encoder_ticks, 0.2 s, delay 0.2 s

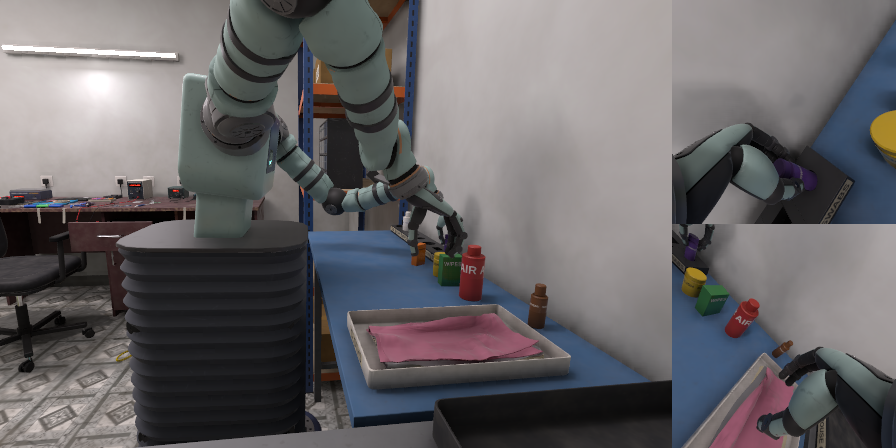R joints 110 95 -126 141 52 -58 107, 402 -289 151, 0 0 -100, 100 1 0, 49, tips 12 9 104, 18 70 105, 4 70 105. L joints 46 16 -24 86 43 -95 55, 596 95 71, 0 1 -100, -99 15 0, 16, tips 13 -22 104, 18 -51 105, 4 -51 106. Torso joints 241. Base. Camera 187 -861 308, 8 98 -19, 100 -8 1
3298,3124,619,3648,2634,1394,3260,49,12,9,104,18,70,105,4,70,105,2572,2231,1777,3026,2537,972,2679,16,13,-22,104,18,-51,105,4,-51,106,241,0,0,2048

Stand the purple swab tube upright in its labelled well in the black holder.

3298,3124,619,3648,2634,1394,3260,49,12,9,104,18,70,105,4,70,105,2563,2230,1768,3013,2521,1000,2671,2,14,-34,102,17,-44,103,4,-48,104,241,0,0,2048
